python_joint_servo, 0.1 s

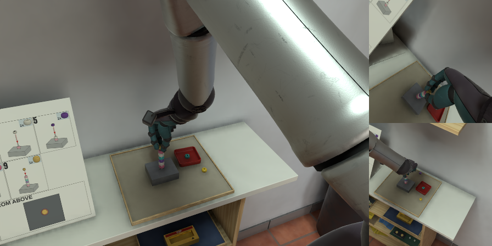R joints -9 58 -26 97 -63 -27 67, 616 -61 117, 0 1 -100, 100 8 0, 5, tips 14 36 124, 24 55 125, 6 58 125, -10 43 56, -22 42 51. Torso joints 810. Camera 70 244 630, 67 -47 -57, -56 -83 2
arm.servo_j([-0.148, 1.006, -0.452, 1.701, -1.107, -0.467, 1.162])
arm.gripper.move(0.005)
arm.move_thumb(0.014, 0.036, 0.124)
arm.move_index(0.024, 0.055, 0.125)
arm.move_middle(0.006, 0.058, 0.125)
arm.move_ring(-0.010, 0.043, 0.056)
arm.move_little(-0.022, 0.042, 0.051)
torso.move(0.810)

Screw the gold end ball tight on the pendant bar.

arm.servo_j([-0.362, 1.026, -0.523, 1.707, -0.616, -0.060, 1.334])
arm.gripper.move(0.000)
arm.move_thumb(0.016, 0.046, 0.121)
arm.move_index(0.022, 0.049, 0.123)
arm.move_middle(0.006, 0.054, 0.123)
arm.move_ring(-0.011, 0.043, 0.055)
arm.move_little(-0.021, 0.041, 0.052)
